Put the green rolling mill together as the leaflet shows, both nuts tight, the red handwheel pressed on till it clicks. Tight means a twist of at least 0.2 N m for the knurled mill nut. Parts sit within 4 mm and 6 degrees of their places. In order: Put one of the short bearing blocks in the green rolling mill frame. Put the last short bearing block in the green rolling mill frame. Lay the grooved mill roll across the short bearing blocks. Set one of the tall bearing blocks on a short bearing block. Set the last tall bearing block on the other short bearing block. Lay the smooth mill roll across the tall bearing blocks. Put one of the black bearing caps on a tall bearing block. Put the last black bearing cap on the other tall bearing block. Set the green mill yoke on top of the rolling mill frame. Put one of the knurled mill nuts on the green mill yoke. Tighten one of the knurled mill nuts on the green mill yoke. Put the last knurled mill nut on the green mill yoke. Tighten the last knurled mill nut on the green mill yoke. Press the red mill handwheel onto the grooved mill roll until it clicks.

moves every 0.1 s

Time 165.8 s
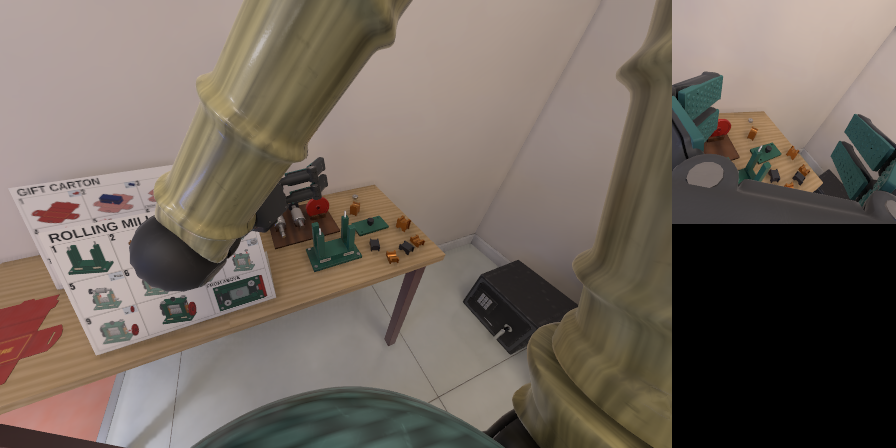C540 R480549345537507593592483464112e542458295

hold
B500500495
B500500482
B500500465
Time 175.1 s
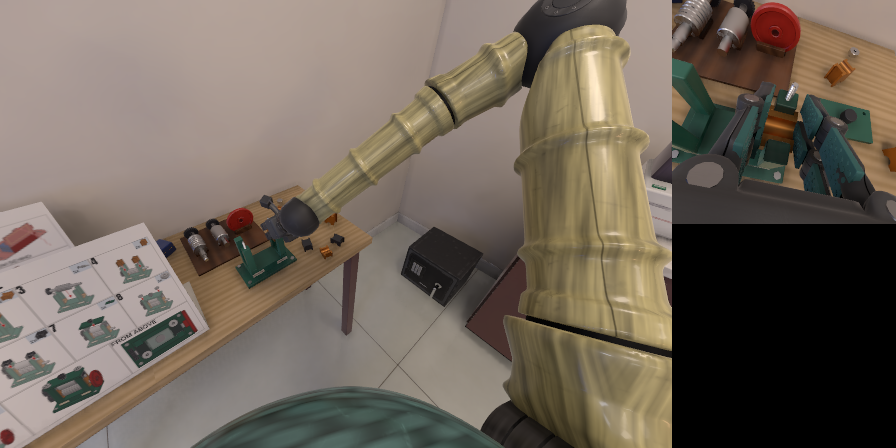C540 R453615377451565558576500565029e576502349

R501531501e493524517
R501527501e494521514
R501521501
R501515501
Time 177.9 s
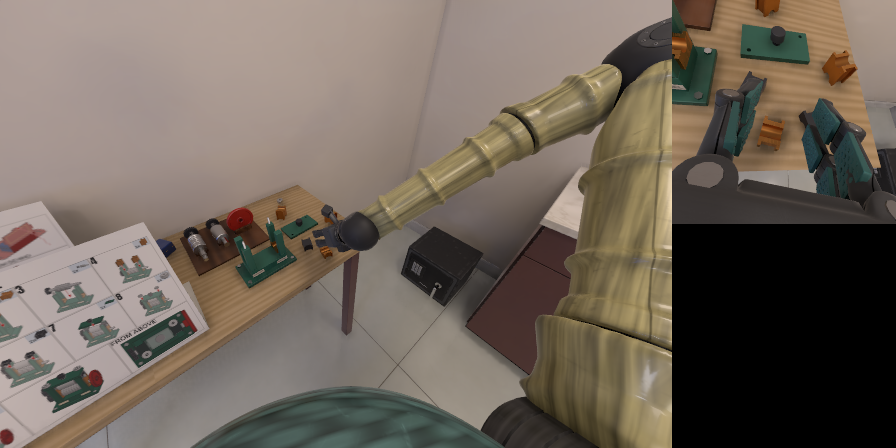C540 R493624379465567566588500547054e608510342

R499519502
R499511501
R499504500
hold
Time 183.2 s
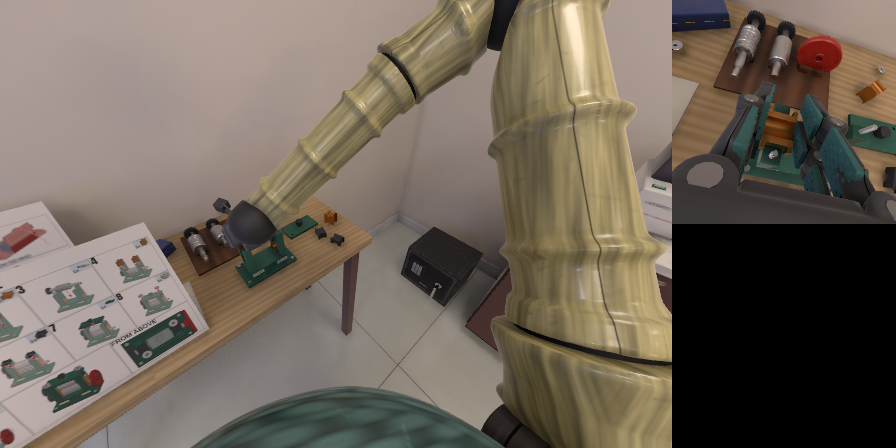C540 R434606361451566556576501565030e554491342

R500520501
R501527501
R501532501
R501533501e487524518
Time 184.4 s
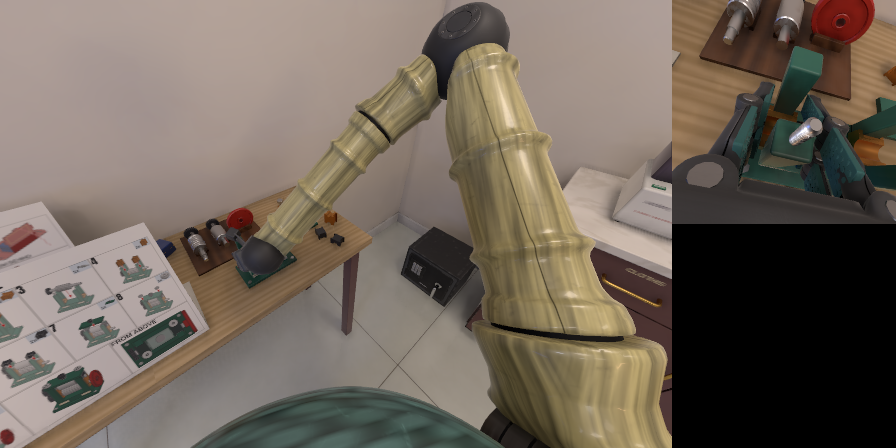C540 R434627361451566556576500565038e547507355

hold
hold
R499494499
R499483500
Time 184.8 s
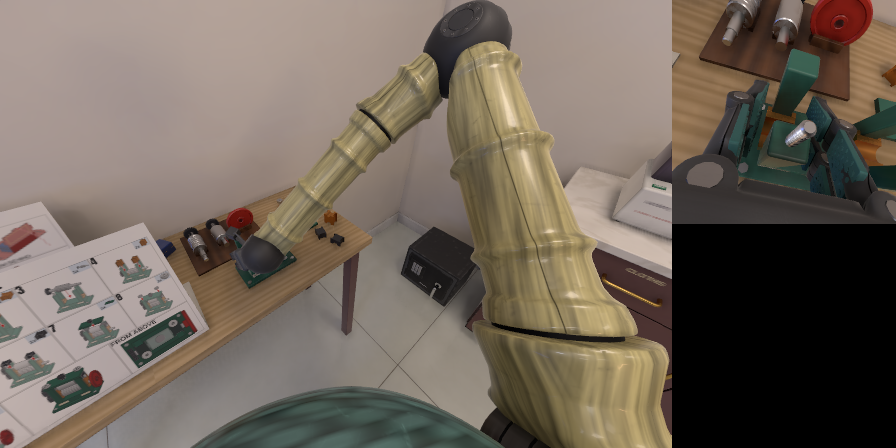C540 R434625361451566556576500566042e547507354

R499469500
R500456499
R500452503499500498516e512457465
R501456511498501495500
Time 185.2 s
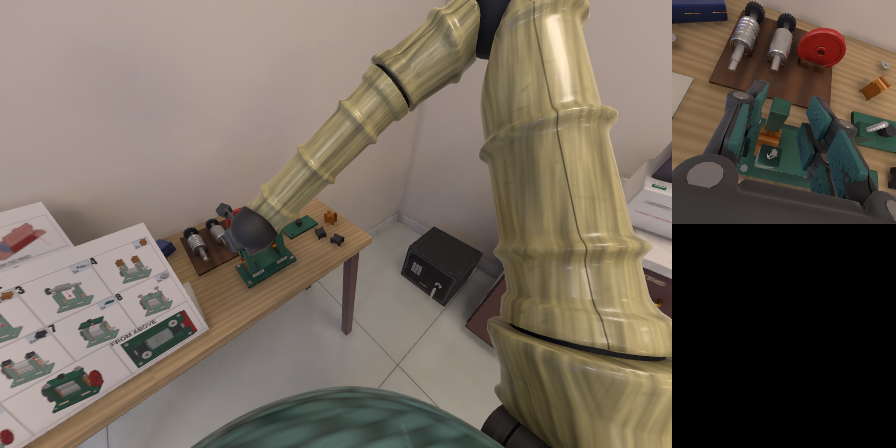C540 R434607363452568556576500565046e552493344

R496469524496501492500
R488488538493502488500e474476475
R477502544492503486500e461496493
R467508540492503485500e456512508
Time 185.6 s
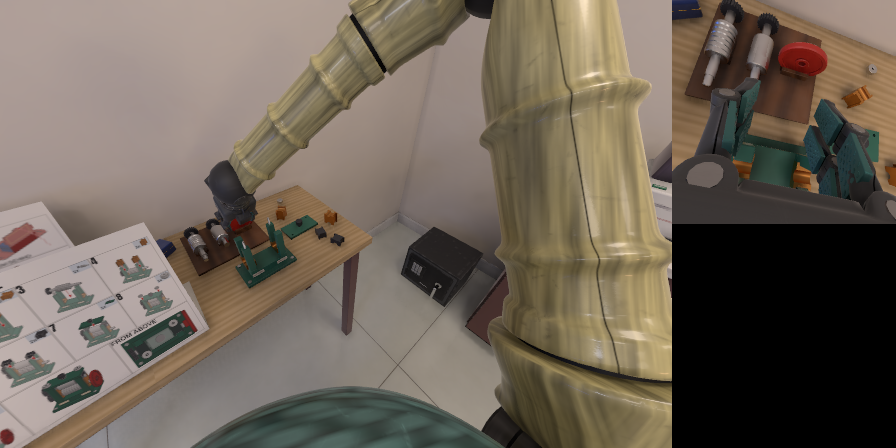C540 R427603378467580550577492563058e543483334

R462511533492502485500
R458513526492502486500
R455515519492502486500
R452516514492502486500
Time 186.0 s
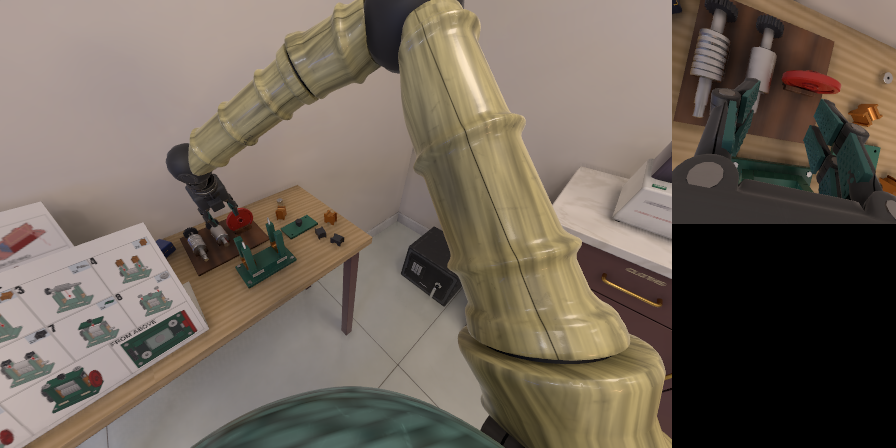C540 R409608389487591539576483563058e522497342

R451516507492502486500e441546513
R450516500492503485500e437548506
R452516493493503485500
R454516485493502486500
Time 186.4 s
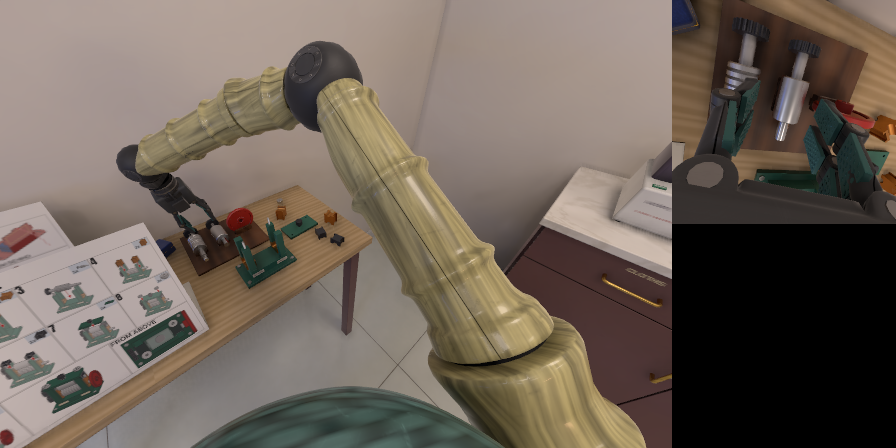C540 R388615388510596527574475562058e495517345

R462515480494501488500
R474514479495501490500e460536491
R487513485497501493500e478530499
R496512494e491517502
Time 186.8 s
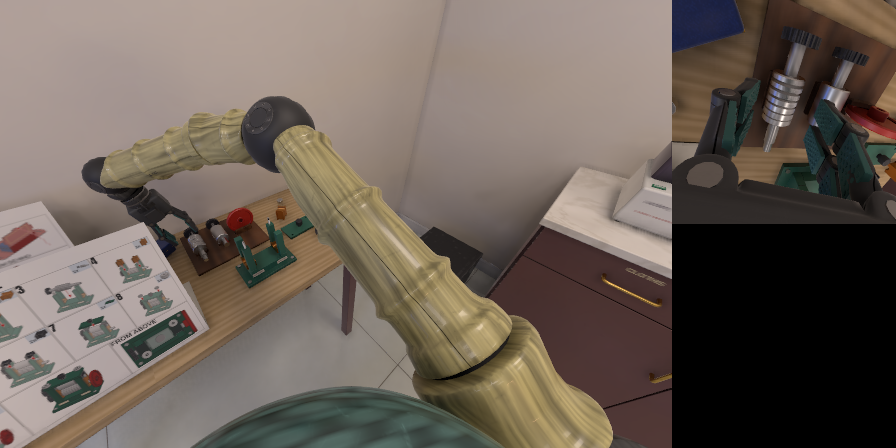C540 R378621381523595520571470563058e477533341

R501509500e498507503
hold
R501501500500500500500
hold
hold
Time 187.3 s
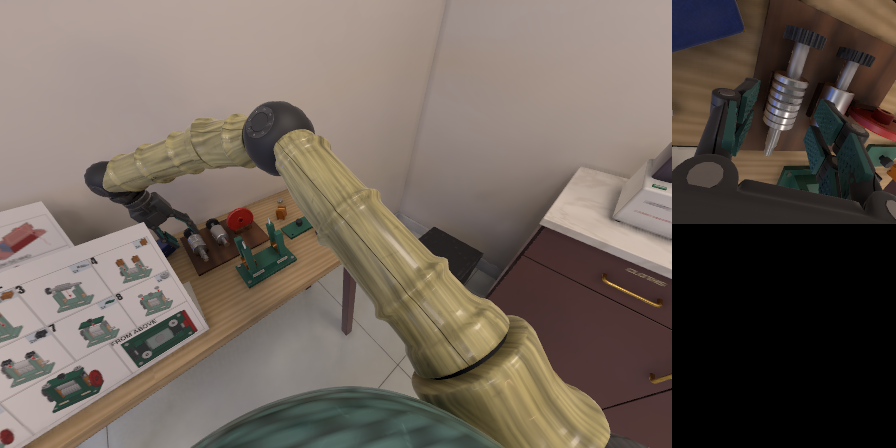C540 R378623381523595520571469563058e477534342

R504508502
R508516504
R508521505500499500500
R506521504
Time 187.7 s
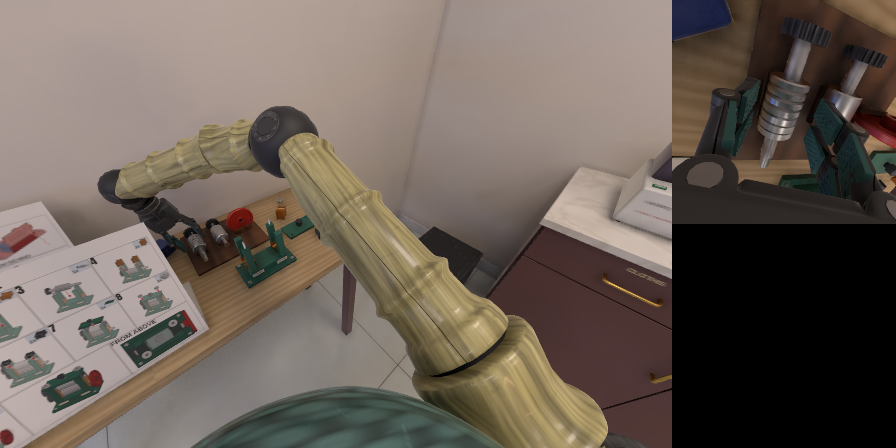C540 R381630383523595520571469564058e478536344

R505519504
R504516504
R503510502
hold
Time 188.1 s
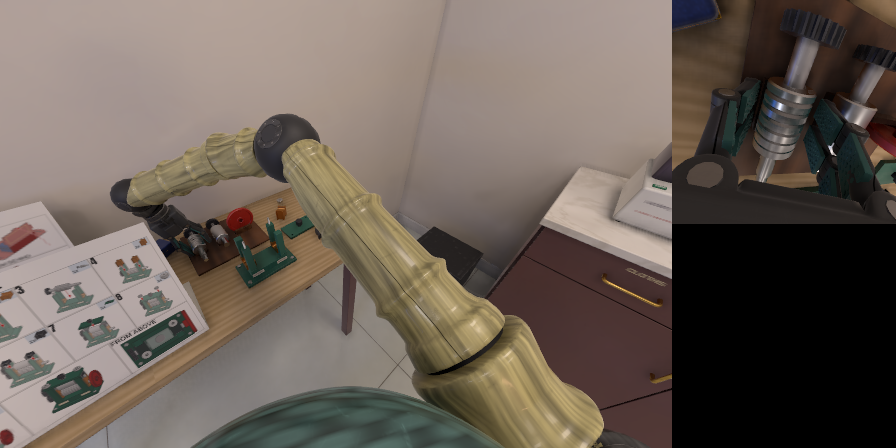C540 R382636384523595521571469564058e479540346

hold
R500499500500500500474
hold
hold
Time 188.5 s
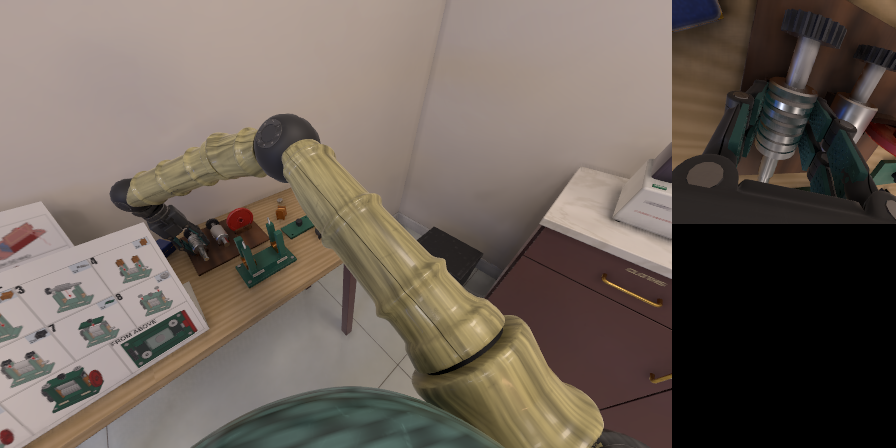C540 R382636384523595520571469564042e479540346

hold
hold
hold
R501488501
R501478501
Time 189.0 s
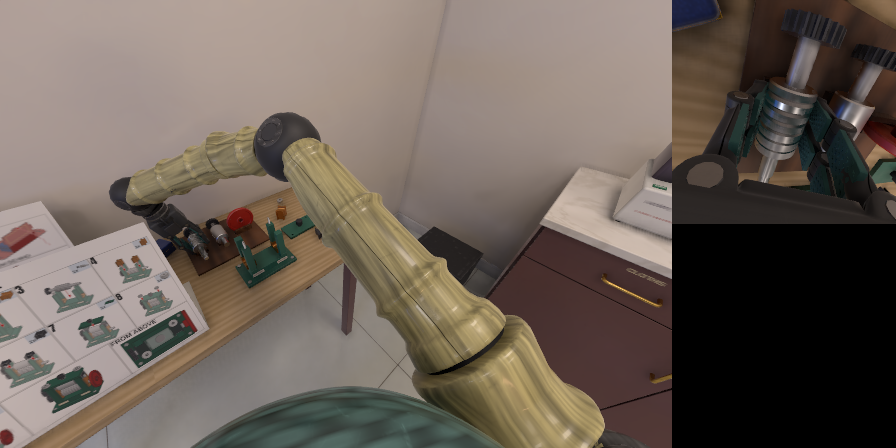C540 R383634384523595520570469564042e479539345

R501468500501496500500
R501463498501491500500
R506463496501486500500
R513466495501483500500
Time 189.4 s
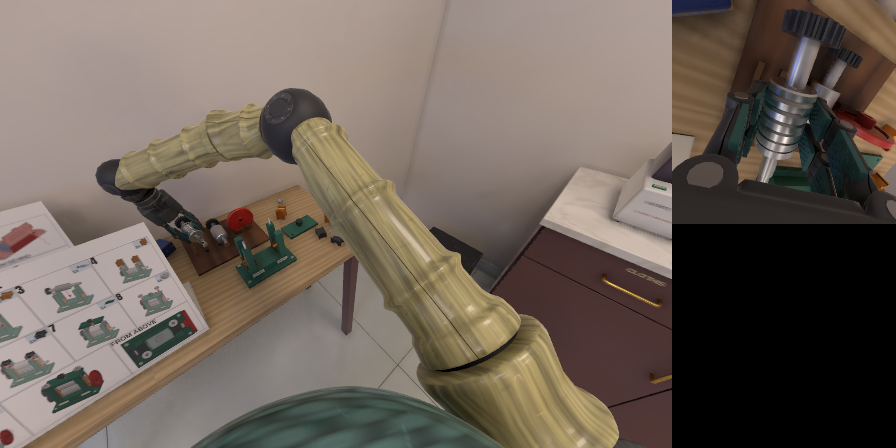C540 R384620383520595525559468574042e484531345

R521470494501482500500
R525473493501482499500
R527477493501481499500e536472504
R529478492501481499500e538473504
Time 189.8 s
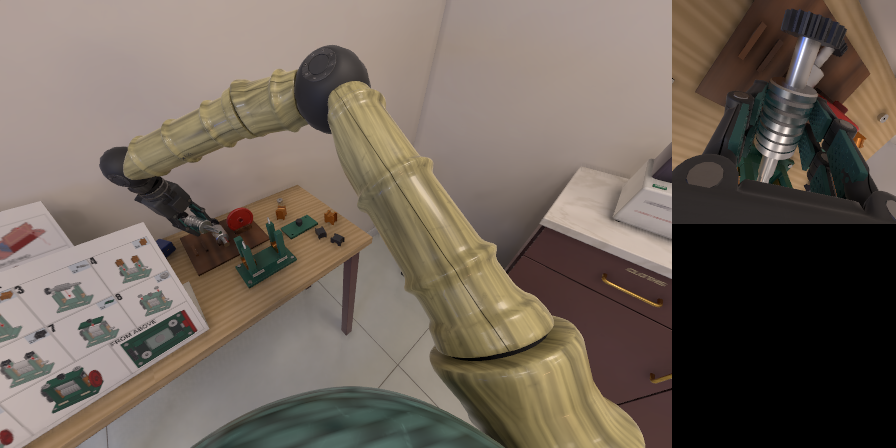C540 R393612381513594530539467586042e498518347

R531479492501482500500e541476505
R531480492500483500500e542479505
R531482492500482500500e542482505
R530482492501482500500
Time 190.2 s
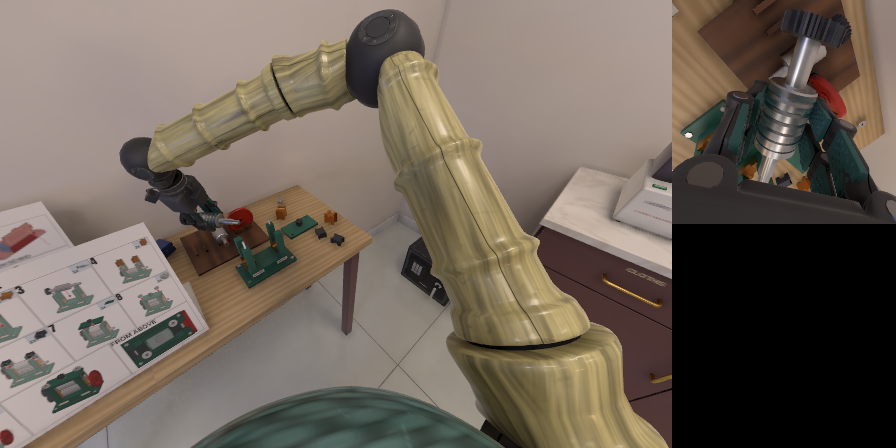C540 R408604377503594534510466593042e517509350

R531482491501482500500
R532483491501482500500
R531484492501482500500
R531485492501482500500
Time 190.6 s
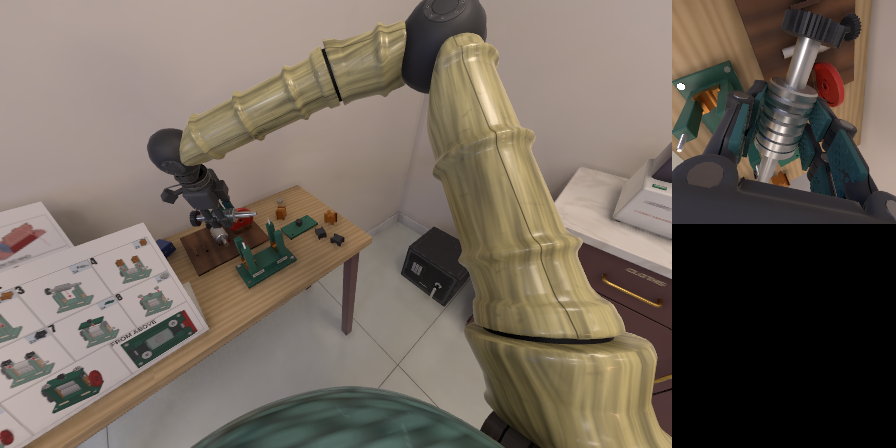C540 R422598374493593535484464592042e536504351

R532486491500482500500
R533487491500482500500
R533489491501482501500
R532492491501482501500
